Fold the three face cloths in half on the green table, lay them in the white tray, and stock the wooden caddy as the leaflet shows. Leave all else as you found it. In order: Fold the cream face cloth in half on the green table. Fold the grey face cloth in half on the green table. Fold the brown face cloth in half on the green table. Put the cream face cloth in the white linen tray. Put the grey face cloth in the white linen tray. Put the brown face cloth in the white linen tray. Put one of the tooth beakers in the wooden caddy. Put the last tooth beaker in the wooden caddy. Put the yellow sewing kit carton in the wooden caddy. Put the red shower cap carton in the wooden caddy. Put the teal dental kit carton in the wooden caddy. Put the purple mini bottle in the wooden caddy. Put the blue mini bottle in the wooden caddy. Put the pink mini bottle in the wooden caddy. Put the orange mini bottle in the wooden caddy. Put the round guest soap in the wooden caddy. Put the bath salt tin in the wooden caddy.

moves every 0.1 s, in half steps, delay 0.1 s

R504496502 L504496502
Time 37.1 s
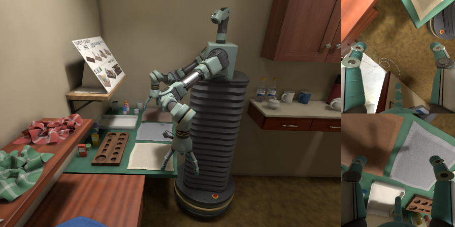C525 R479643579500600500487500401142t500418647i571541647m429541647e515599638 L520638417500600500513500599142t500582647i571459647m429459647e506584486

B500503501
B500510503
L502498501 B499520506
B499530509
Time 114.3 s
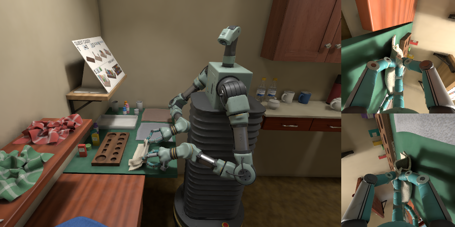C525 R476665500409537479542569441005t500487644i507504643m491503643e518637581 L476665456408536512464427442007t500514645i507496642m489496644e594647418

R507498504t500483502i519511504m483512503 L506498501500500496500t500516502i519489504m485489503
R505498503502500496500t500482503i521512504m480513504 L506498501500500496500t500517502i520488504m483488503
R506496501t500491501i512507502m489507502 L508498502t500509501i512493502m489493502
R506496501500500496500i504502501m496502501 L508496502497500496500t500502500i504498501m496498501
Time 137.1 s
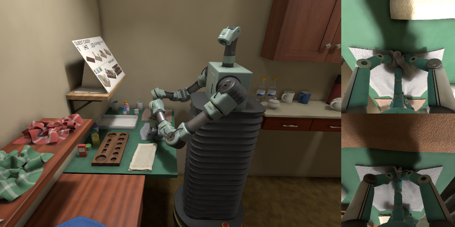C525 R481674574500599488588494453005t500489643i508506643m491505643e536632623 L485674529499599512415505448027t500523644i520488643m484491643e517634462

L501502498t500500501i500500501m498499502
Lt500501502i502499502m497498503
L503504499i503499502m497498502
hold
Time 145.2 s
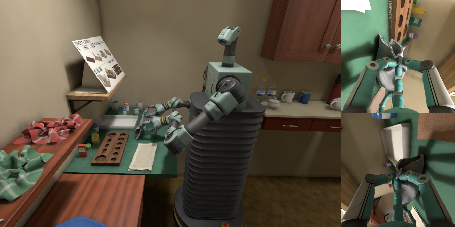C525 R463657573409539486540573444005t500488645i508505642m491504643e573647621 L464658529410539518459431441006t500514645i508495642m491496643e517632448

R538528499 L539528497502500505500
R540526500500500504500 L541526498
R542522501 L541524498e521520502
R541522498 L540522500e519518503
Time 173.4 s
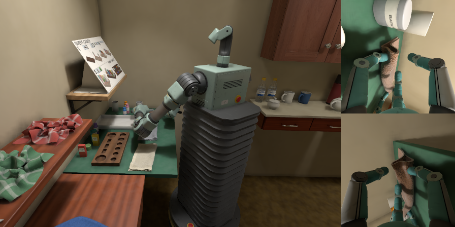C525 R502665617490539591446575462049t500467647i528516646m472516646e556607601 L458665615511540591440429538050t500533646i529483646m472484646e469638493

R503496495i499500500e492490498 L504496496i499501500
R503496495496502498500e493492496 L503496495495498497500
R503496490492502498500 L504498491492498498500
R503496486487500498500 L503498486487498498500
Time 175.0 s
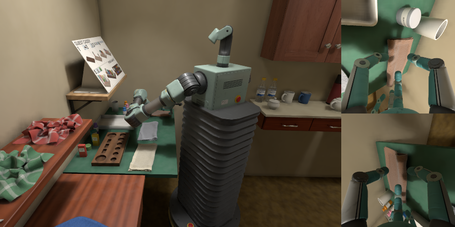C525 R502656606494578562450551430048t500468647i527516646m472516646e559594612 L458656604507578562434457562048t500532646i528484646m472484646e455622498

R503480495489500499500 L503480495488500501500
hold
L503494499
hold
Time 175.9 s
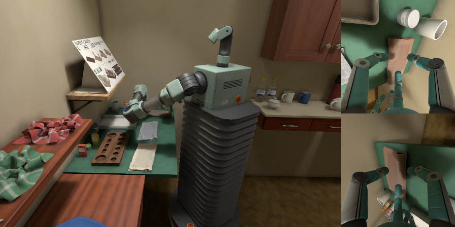C525 R502654605494581558450548428048t500468647i527516646m472516646e560592613 L458654603507582557434461564050t500533646i528484646m471483646e454619500

L512490419483484494500e482482451
L514488393478480491500e477472439
L516488378473478491500
L517488372471476490500
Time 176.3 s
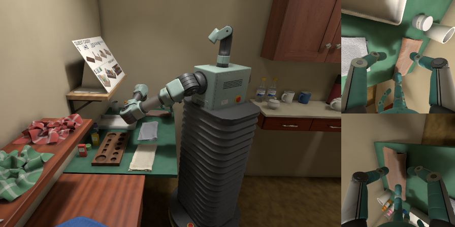C525 R502654605494581558450548428048t500468647i527516646m472516646e560593613 L460653587505587548426471561060t500538646i533481646m467481646e450615490

L515488373471474490500
L513490372472474488500
L508492372473470491500
L505494370475466492500
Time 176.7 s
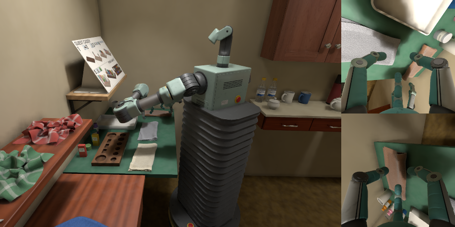C525 R502654605494581558450548428048t500468647i527516646m472516646e560592613 L462652565504594535416485552060t500538646i533481646m467481646e446605476

L502496371476464495500
L499496372478462495500
L498496374478462495500
L497498373478462495500
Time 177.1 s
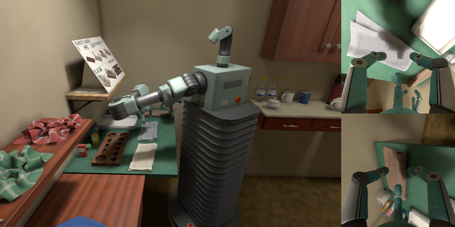C525 R502654605494581558450548428048t500468647i527516646m472516646e560593613 L462652546501597524407492536060t500538646i533481646m467481646e445596465

L497498373478462495500
L498498371478462495500
L498496371478462495500
L496496375479462496500
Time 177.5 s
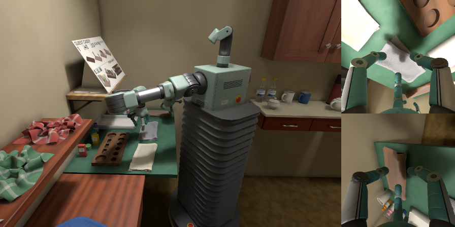C525 R502654605494581558450548428048t500468647i527516646m472516646e560593613 L461652524500599512401498514060t500538646i533481646m467481646e447582451

L498496394481468497500
L499496417485474499500
L500498451
hold
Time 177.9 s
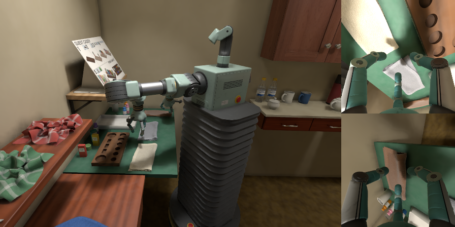C525 R503654605494581558450548428048t500468647i527516646m472516646e560593613 L460652506500600501400500496060t500538646i533481646m467481646e451566442

L501498494498498499500
hold
hold
hold
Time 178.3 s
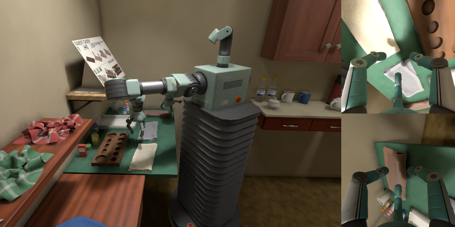C525 R502654605494581558450548428048t500468647i527516646m472516646e560593613 L459652504500600500400500494060t500538646i533481646m467481646e452563441

hold
B500500502
B500500506
B500501511
B500501514
B500501516
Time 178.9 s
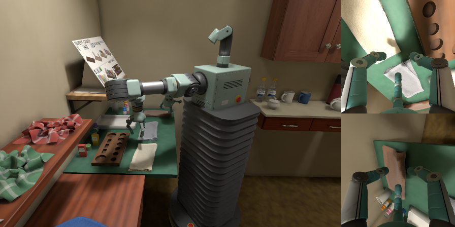C525 R501654603493581558451548427048t500468647i527516646m472516646e557593613 L460652502500600500400500492060t500538646i533481646m467481646e453563437

B500501515
B500501513
B501501509
B500500494
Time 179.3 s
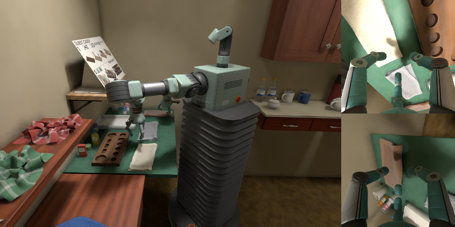C525 R498654601491581558453548426048t500468647i527516646m472516646e555593612 L460652498500600500401500489060t500538646i533481646m467481646e455563434

R501498498 B500499485
B500499484
hold
hold
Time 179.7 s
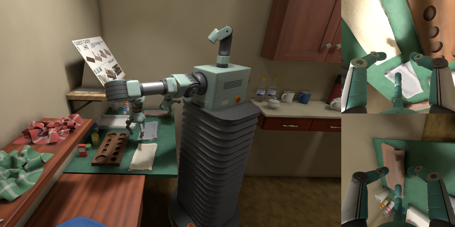C525 R501654604493581558451548427048t500468647i527516646m472516646e558593613 L459652503500600500400500493060t500538646i533481646m467481646e453564439

hold
hold
hold
hold
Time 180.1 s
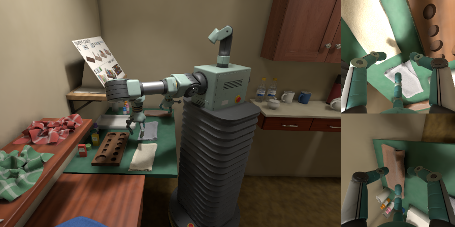C525 R501654603493581558451548427048t500468647i527516646m472516646e558593613 L459652502500600500400500492060t500538646i533481646m467481646e453563439

hold
hold
hold
hold
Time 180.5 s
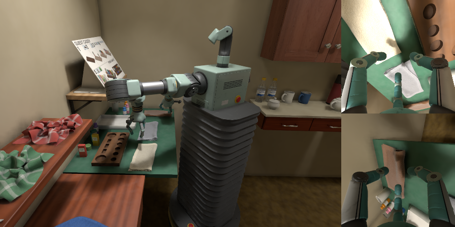C525 R501654603493581558451548427048t500468647i527516646m472516646e558593613 L459652502500600500400500492060t500538646i533481646m467481646e453563439

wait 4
B499499500
B493493500
B485485500
B482481499
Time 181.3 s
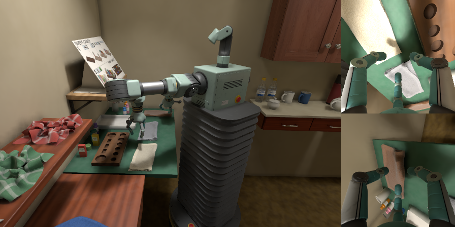C525 R501655603493581558451548427048t500468647i527516646m472516646e560593613 L460652502501600500400501492060t500538646i533481646m467481646e454563438

B487486499
B495495502
B500501509
B501502518
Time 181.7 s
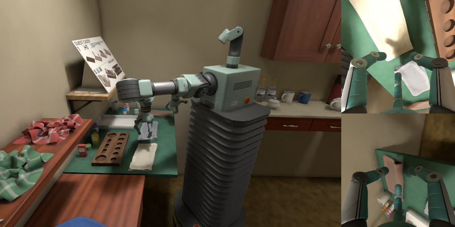C525 R512653601492581558451548427048t500468647i527516646m472516646e566593611 L471651500499600500400499492060t500538646i533481646m467481646e463564436

B501503527
B500503535
B499502543
B498501551
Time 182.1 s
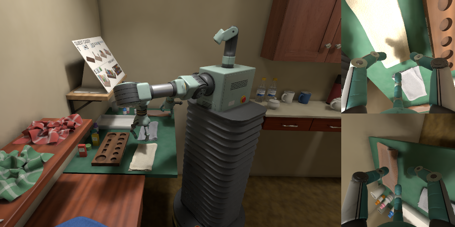C525 R500655593488581557458548423048t500468647i527516646m472516646e555592607 L468652488501600500401501483060t500538646i533481646m467481646e470563422

B498502558
B498503563
B499504568
B499504573
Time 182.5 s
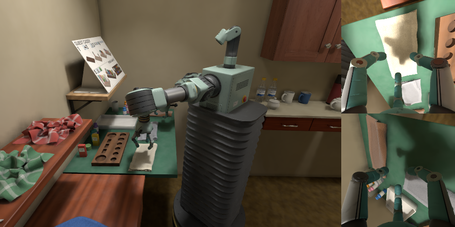C525 R488654577478581554471548417048t500468647i527516646m472516646e541593601 L474652469500600500405500467060t500538646i533481646m467481646e483563405

B498504576
B498503577
B498503578
B498504579
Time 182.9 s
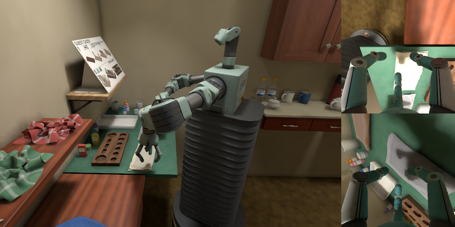C525 R473654549466581548491548413048t500468647i527516646m472516646e520593585 L485652441500600500416500446060t500538646i533481646m467481646e510563382

B498504577
B498504574
B499504571
B499503567
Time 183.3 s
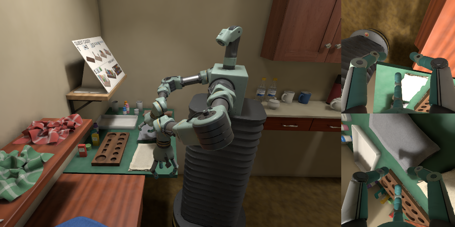C525 R466654515455581537515548414048t500468647i527516646m472516646e499593559 L506652414500600500433500426060t500538646i533481646m467481646e549563362

B498502562
B498503556
B499503549
B500502541
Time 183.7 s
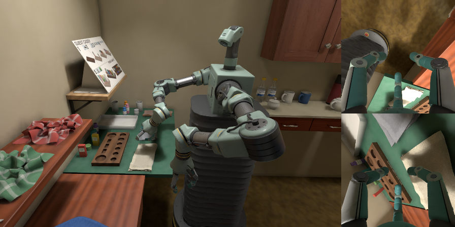C525 R466654493449581529529548417048t500468647i527516646m472516646e493593545 L523652400500600500447500415060t500538646i533481646m467481646e570563357

B500501533
B499501524
B499501515
B501500506
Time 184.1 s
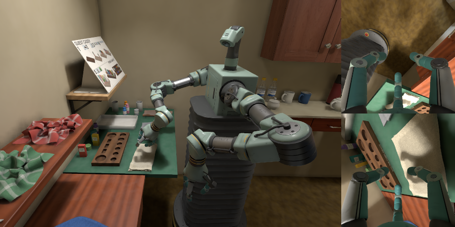C525 R468654479446581523538548421048t500468647i527516646m472516646e489593534 L534652393500600500456500410060t500538646i533481646m467481646e586564355

B507499501
B518499500
B527498500
B527498499
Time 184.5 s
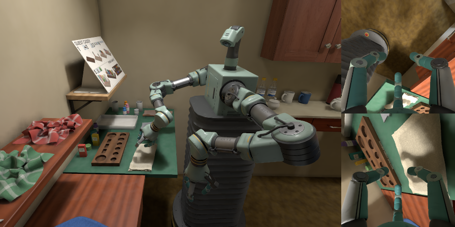C525 R464653478446581522539548421048t500468647i527516646m472516646e481593533 L532651392499600500457500410060t500538646i533481646m467481646e580564355

B518498499
hold
hold
hold
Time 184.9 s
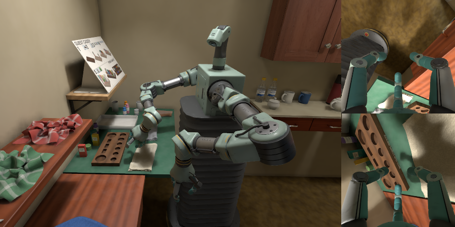C525 R455655478447582523539548421048t500468647i527516646m472516646e476592533 L522652393501600500457501410060t500538646i533481646m467481646e576562355

hold
hold
hold
hold
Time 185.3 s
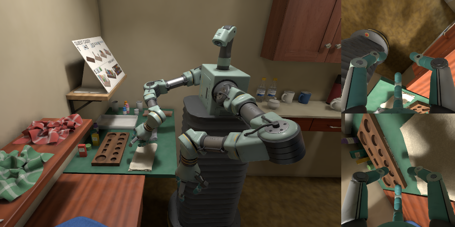C525 R458654478446581523539548421048t500468647i527516646m472516646e477593533 L525652392500600500457500410060t500538646i533481646m467481646e576564355

hold
hold
hold
hold
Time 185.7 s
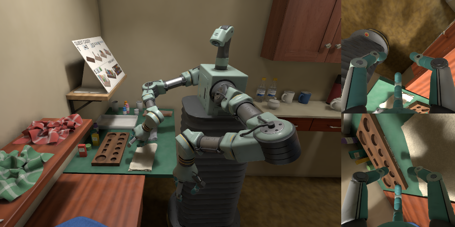C525 R457654478446581523539548421048t500468647i527516646m472516646e477593533 L524652392500600500457500410060t500538646i533481646m467481646e576563355

hold
R502500505496506498500t500497500i503502500m497502500
R507500508493514496500t500494500i505503500m495503500
R512500513487526494500
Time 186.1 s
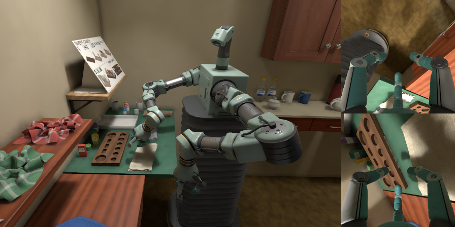C525 R457654478447582523538547420051t500466647i529517646m471517646e477593533 L524652392500600500457500410060t500538646i533481646m467481646e576564355

R514500516484534492500
R515500519482538491500
R514502521481538493500i501500500
R515502519481540493500
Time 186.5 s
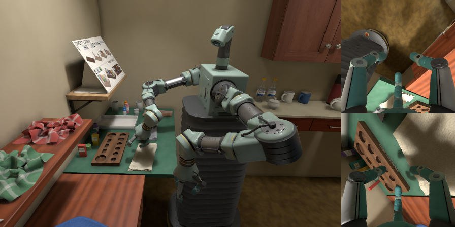C525 R459655481455586525524538411060t500462647i532519646m467519646e476591535 L524652392500600500457500410060t500538646i533481646m467481646e576563355

R517502520480540490500
R517502520480540490500
R517502520480540490500e497508528
R517504520480540490500
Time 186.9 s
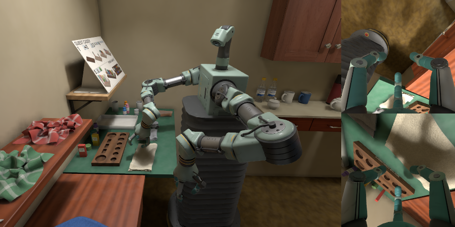C525 R461656483464590524506528404060t500462647i533519646m467519646e475590538 L524652392500600500457500410060t500538646i533481646m467481646e576563355

R514504521480540490500
R514504521482538491500
R514502521482540491500
R517502520482540491500
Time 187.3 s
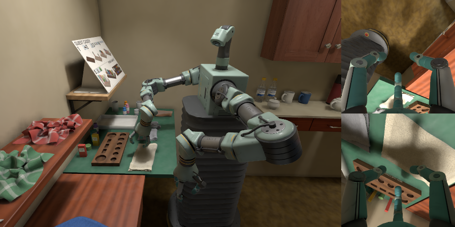C525 R464657487476595520482516403060t500462647i533519646m467519646e475591545 L524652392500600500457500410060t500538646i533481646m467481646e576563355

R517502520479540492500
R517504520479540492500
R516504522480540490500
R516504522480538490500
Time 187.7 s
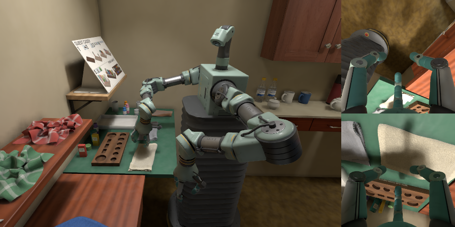C525 R467658489484598515462508408060t500462647i533519646m467519646e474592550 L524652392500600500457500410060t500538646i533481646m467481646e576563355

R516504522480538490500e505520547
R516504522480540490500e507522548
R516502522480540490500e509520549
R516502522482540491500e512522548
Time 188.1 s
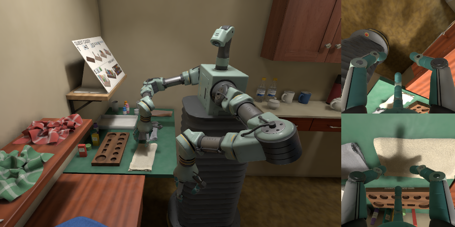C525 R470659493493600505440500420060t500462647i533519646m467519646e475595561 L524652392500600500457500410060t500538646i533481646m467481646e576563355

R517504520481538493500e513524549
R516504522482540491500
R517504520480538490500
R513502518484534492500
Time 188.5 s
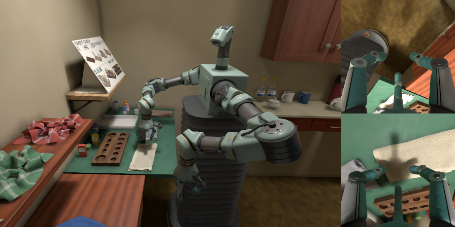C525 R472660496498600495423496437060t500462647i533519646m467519646e478599570 L524652392500600500457500410060t500538646i533481646m467481646e576563355

R511502514487526494500
R506500510492516498500
hold
R504498502
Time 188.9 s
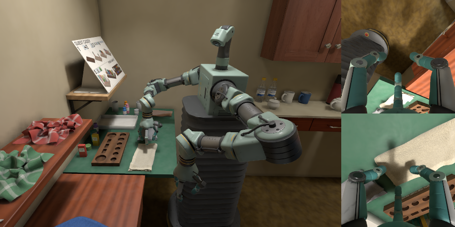C525 R474661497500599488414494449060t500462647i533519646m467519646e479600574 L524652392500600500457500410060t500538646i533481646m467481646e576563355

hold
hold
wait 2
R503504504t500499500i501501500m499500500
R503512504
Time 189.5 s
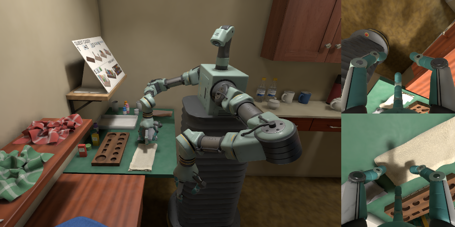C525 R474661497500599488414494449060t500462647i533519646m467519646e479601574 L524652392500600500457500410060t500538646i533481646m467481646e576563355

R503524504498500499500
R504530502
R504534502
R504534502
